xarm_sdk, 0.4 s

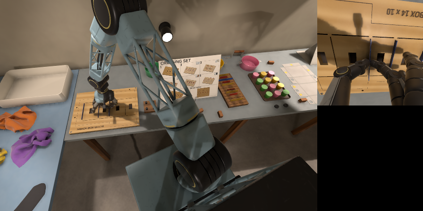R 670 238 51, 6 6 -100, 29 95 8, 0, tips 0 -12 175, 30 98 175, 0 8 177, -30 99 175. Base. Head -25 56. Camera 4 174 922, 50 -23 -83, -42 -91 0
arm.set_servo_cartesian([669.6, 237.8, 50.7, 175.4, 2.4, 162.8])
arm.set_gripper_position(0)
arm.move_thumb(0.0, -12.0, 175.0)
arm.move_index(30.3, 98.3, 175.3)
arm.move_middle(0.0, 7.9, 176.6)
arm.move_ring(-30.3, 99.2, 175.0)
base.move(0.0, 0.0, 0.0)
head.move(-25.0, 56.3)

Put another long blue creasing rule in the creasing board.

arm.set_servo_cartesian([669.3, 237.9, 44.0, 175.3, 1.3, 162.7])
arm.move_thumb(0.0, -2.7, 170.7)
arm.move_index(30.3, 98.2, 175.4)
arm.move_middle(0.0, -7.1, 169.6)
arm.move_ring(-30.3, 99.0, 175.1)
